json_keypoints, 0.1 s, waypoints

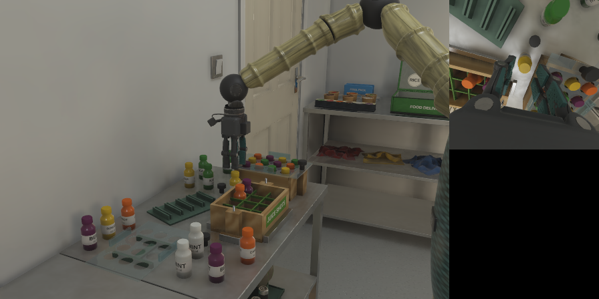R 736 -407 945, -1 1 -100, -14 -99 -1, 42. Base. Camera 316 844 1399, 33 -90 -30, -94 -34 -1
{"arm": {"points": [737.4, -408.3, 1065.2, 740.7, -375.8, 945.6, 732.0, -437.5, 944.8]}, "base": [0.0, 0.0, 0.000]}

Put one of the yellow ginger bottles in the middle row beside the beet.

{"arm": {"points": [735.9, -407.4, 1062.7, 740.7, -375.7, 942.8, 731.4, -438.0, 942.6]}}
